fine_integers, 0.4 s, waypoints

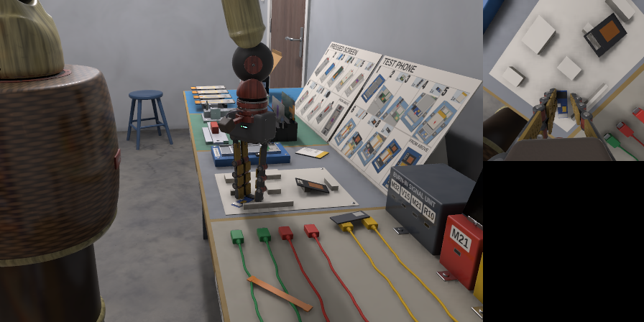R 489 -40 823, 0 0 -100, 73 -69 0, 31. Camera 377 -912 1217, 10 93 -35, 99 -10 0
48853,-4018,82262,-28843,-12400,31,3126

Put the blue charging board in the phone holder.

48742,-3960,82012,-28845,-12400,42,2123
